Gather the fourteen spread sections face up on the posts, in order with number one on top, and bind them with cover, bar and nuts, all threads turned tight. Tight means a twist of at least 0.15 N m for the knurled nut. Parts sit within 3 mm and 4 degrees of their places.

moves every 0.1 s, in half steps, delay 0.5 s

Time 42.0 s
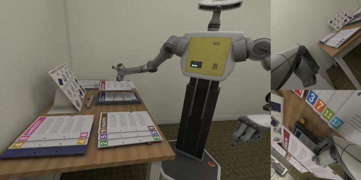C518 R464577550520496402487599493000t518548633i525563634m509561634r488546560e541543582 L591574348463593497592537508000t522452587i519449634m506453580r489457572e716545375

Rt498534480
Rt498534480
Rt498534480
Rt498534480
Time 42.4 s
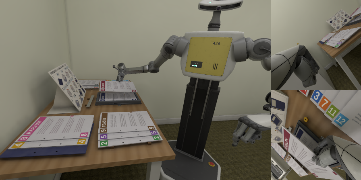C518 R465577546520500402481598496000t518548633i525563634m509561634r488546560e545544582 L591574348463593497592537508000t522452587i519449634m506453580r489457572e716545375

Rt498534480
Rt498534480
Rt498534480
Rt498534480
Rt498534480
R502498501500502497500t498534480
R502498501499502494500t498534480
R502498501498502493500t498534480
R502498501498502493500t498534480
Rt498534480
Rt498534480m497484492
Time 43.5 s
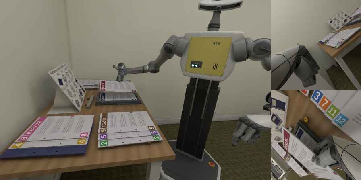C518 R465577546519500402481598496000t518548633i525563634m509561634r488546560e546544582 L591574348463593497592537508000t522452587i519449634m506453580r489457572e716545375

Rt498534480
Rt498534480
Rt498534480i498485494
Rt498534480
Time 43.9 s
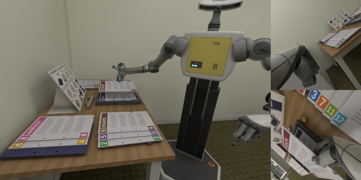C518 R465577546518499402486599496000t518548633i525563634m509561634r488546560e545543582 L591574348463593497592537508000t522452587i519449634m506453580r489457572e716545375

Rt498534480
Rt498533480
Rt498533480
Rt498533481
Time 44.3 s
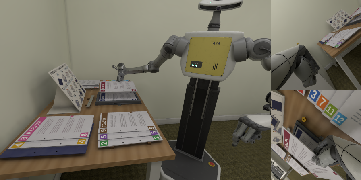C518 R465577546518499402486599496000t518548633i525563634m508561634r488546560e545543582 L591574348463593497592537508000t522452587i519449634m506453580r489457572e716545375

R502496497t498534481
R505488484497502500500t498534481
R509482469t498534481
R510486465499502502500t498534480
R510494467t498534480
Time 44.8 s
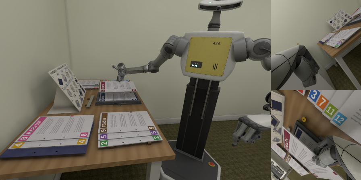C518 R465577546518499402486599496000t518547633i525563634m508561634r488546560e545543582 L591574348463593497592537508000t522452587i519449634m506453580r489457572e716545375

R508500473t498534480
R506506479t498534481
R504514488t498534481
R502518497t498534481
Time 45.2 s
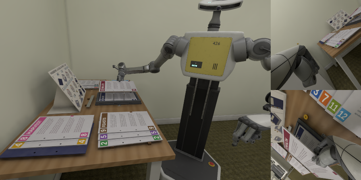C518 R465575543517498401486599496000t518547633i525563634m508561634r488546560e547544582 L591574348463593497592537508000t522452587i519449634m506453580r489457572e716545375

R503512500t498534481
Rt498534481
Rt498534480
Rt498534480
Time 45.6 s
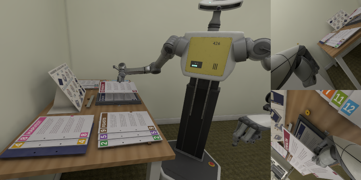C518 R467576536516499401485599496000t518547633i525563634m508561634r488546560e549546581 L591574348463593497592537508000t522452587i519449634m506453580r489457572e716545375

Rt498534480
Rt498534480
Rt498534480
Rt498534480
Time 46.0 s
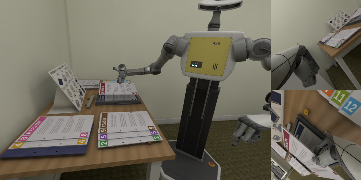C518 R467578536516498401485599496000t518547633i525563634m508561634r488546560e549547581 L591574348463593497592537508000t522452587i519449634m506453580r489457572e716545375

Rt498534480
Rt498534480
R500500500t498534480
R500508500505502496500t498534480
R500520500513502493500t498534480
R501526498519500492500t498534481
R501530498522500492500t498533481
R501530498522500492500t498533481
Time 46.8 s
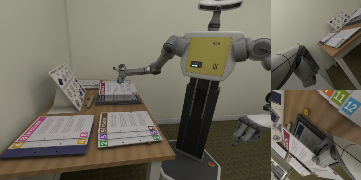C518 R467578536516499401485599496000t518547633i525563634m508561634r488546560e549547581 L591574348463593497592537508000t522452587i519449634m506453580r489457572e716545375

R501528498523500493500t498526487i499488496m498488494
R500518500524502496500t499509497i500496499m499496499
R500506500526502500500t500499500i500501500m500499500e497482510
R503498500526500502500i499501500m500500499
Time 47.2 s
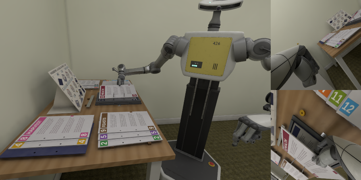C518 R467584536516509402490599507000t518548633i525563634m508561634r488546560e548545582 L591574348463593497592537508000t522452587i519449634m506453580r489457572e716545375

R501496498526500502500t500499500i499501500m500500499
R502496501526500502500i500501500m500500499
R500498503525500504500t500498500i500503500m500502500
R500500503525500504500t498490500i500509500m500506499r500499503
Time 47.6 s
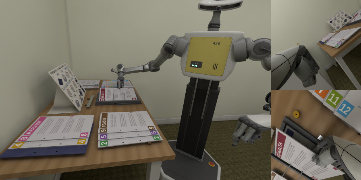C518 R466590536516523404495597522000t518547633i526562634m509562635r488546560e546542584 L591574348463593497592537508000t522452587i519449634m506453580r489457572e716545375

R500500503525500504500t498488501i500510501m499507500r500499506
R500500503525500504500t498490501m499506500r501499506
R502502504525500504500t499494501i500502501m498503500r501499506
R502502504522500504500m498501500r500499505
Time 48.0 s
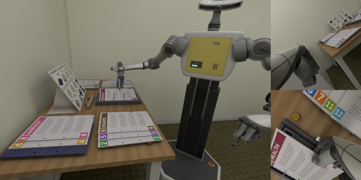C518 R466591536515544411493590543004t518545633i525565634m509564635r488546560e546536587 L591574348463593497592537508000t522452587i519449634m506453580r489457572e716545375

R501500506518500504500i500498500m498499500r500499504
R500500510514500501500m499498500
R499498512513500500500
R497488513513500503500m500497500
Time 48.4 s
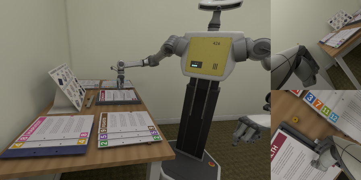C518 R466592537514560421490580559025t516533634i525575635m508574635r489545566e544530589 L591574348463593497592537508000t522452587i519449634m506453580r489457572e716545375

R499474512512498501500e495482506
R500454510510498500500i500499500m501498500e500494503
R499436504507500501500i500498500e499494502
R498428480502500501500i500498500e486484502
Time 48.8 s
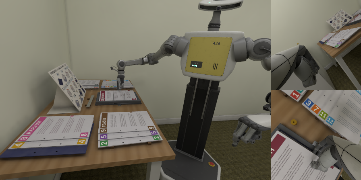C518 R466593539512570429489572569026t515531634i525573636m506574635r489544571e542526591 L591574348463593497592537508000t522452587i519449634m506453580r489457572e716545375

R494430455497498500500i500498500e473482499
R492450445494498498500
R493472451494498498500
R497488472
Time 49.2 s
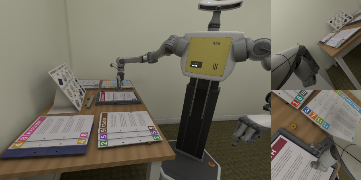C518 R465586541512575435488566574025t515531634i525573636m507571635r489544571e541523591 L591574348463593497592537508000t522452587i519449634m506453580r489457572e716545375

R501494493497500500500
hold
hold
hold
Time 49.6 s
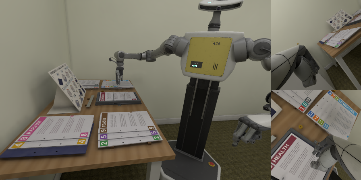C518 R464574534512575435488566574023t515531634i525571636m507570635r489544571e536520591 L591574348463593497592537508000t522452587i519449634m506453580r489457572e716545375

hold
hold
B500500499
B501499494
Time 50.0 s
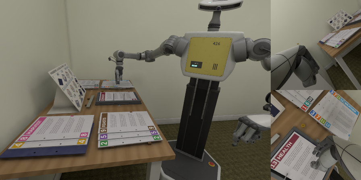C518 R463573530512573433488568572023t515531634i525570635m507570635r489544571e534520590 L591574348463593497592537508000t522452587i519449634m506453580r489457572e716545375

B503498487
B504497480
B505496473
B507495466
B508495460
B509494454
